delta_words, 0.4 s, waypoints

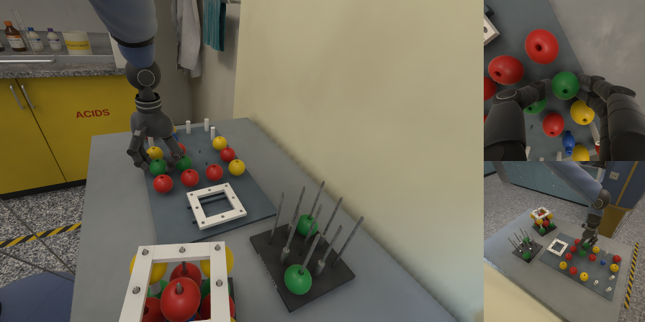R -211 424 535, 0 100 0, -99 0 13, 42, tips 0 -33 176, 15 32 177, -15 32 178. Base. Camera 471, 5 59 81, 100 -9 0

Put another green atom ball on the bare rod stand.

R right 19 up 63 near 14 ccw 4 close 16t500508498i500493499m500492499 B500500500
